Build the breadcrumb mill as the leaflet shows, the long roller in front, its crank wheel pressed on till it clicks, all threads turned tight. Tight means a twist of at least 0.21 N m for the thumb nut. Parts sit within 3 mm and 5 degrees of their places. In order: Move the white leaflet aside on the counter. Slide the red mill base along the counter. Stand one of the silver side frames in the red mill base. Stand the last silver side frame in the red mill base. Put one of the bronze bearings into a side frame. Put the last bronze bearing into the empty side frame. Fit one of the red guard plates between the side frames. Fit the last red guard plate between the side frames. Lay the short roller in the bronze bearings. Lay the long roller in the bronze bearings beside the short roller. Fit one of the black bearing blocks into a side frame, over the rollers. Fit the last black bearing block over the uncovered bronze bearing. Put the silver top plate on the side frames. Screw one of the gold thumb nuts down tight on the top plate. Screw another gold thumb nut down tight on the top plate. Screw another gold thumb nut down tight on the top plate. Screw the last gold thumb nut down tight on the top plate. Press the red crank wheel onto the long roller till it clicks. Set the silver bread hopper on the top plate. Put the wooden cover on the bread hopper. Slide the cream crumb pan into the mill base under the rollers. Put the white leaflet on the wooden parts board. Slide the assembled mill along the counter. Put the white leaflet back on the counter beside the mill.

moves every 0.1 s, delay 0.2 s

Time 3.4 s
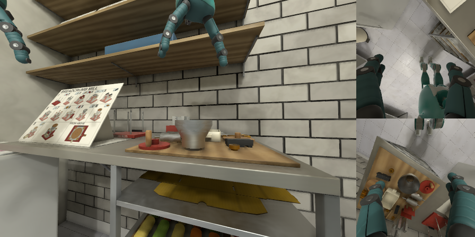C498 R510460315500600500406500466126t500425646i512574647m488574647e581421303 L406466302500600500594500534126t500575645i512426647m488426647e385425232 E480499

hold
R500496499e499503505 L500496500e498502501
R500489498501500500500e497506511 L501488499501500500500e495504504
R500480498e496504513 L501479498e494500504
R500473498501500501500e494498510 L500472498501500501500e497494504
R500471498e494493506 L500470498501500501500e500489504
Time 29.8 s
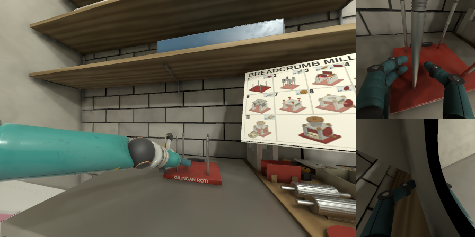C498 R637456324418471548473445421000t500493644i512505646m488509646e645490235 L504539369545537581587500451034t500526645i512475646m488475646e432502264 E480499

Lt500496500i500508500m500508500
Li500520494m500520494
Li500522492m500522492
Li500521491m500521491
Li500519489m500519489
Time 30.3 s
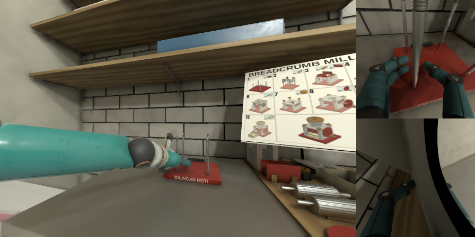C498 R637456325418471548473445421000t500493644i512505646m488509646e645490235 L504539370545538581587500451019t500523645i512487644m488487644e432502264 E480499

Rt500524486m500469478 Li500517488m500517488
Li500512489m500512489
Li500508491m500508491
Li500504494m500504494
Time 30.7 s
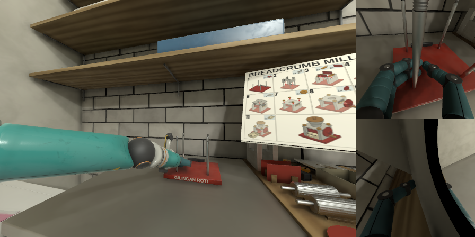C498 R637456325418471548473445421000t500493644i512505646m488508646e645490235 L504539369545538581587500451000t500522645i512510631m488510631e432502264 E480499

Li500502496m500502496
Lt500498499
Lt500496497
Lt500495497
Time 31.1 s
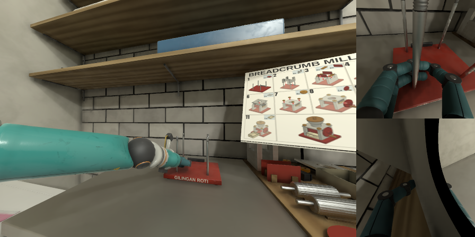C498 R637456324418471548473445421000t500493644i512505646m488508646e645490235 L504539369545538581587500451000t500521644i512515623m488515623e432502264 E480499

L500500499t500496497
L498500493500501500500t500497498
L495500486500503500500
L492501478500504500500
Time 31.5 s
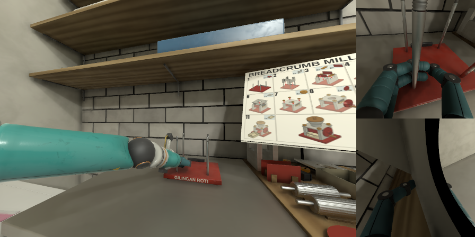C498 R637456325418471548474444421000t500493644i512505646m488508646e645490235 L504539368546537580587500450000t500516641i512515623m488512626e431502264 E480499

L488502470499504500500m500507491e468510485
L484502462499505500500i500502499m500513487e463513481
L481502458499505500500i500504497e461514478
L480502457499505500500i500505496e461511477
